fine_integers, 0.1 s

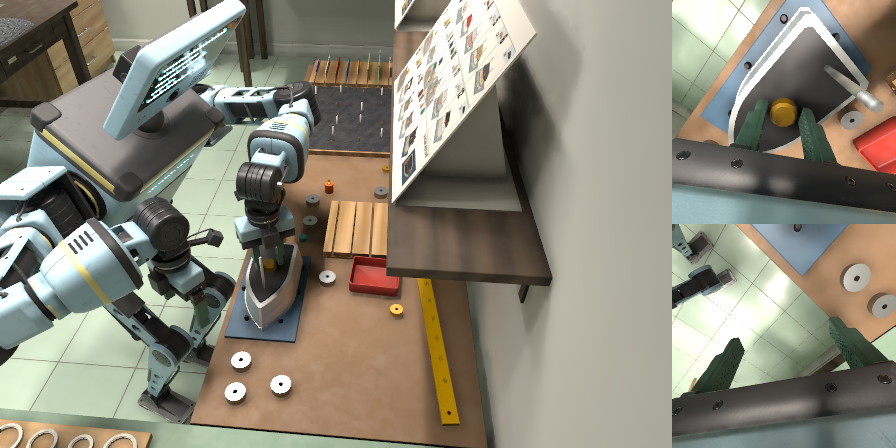R 405 -270 110, -1 0 -100, 96 -29 -1, 97. L 482 -85 92, -1 0 -100, 67 74 -1, 37. Base. Camera 934 -743 862, -31 70 -65, 92 40 -1
40550,-26964,10964,-25217,-18661,67,9727,48162,-8500,9236,-11226,-29268,106,3685,0,0,0

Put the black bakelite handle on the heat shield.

40540,-26966,10972,-25218,-18661,66,9727,48031,-8040,12729,-11463,-29121,0,3685,1,-1,-1
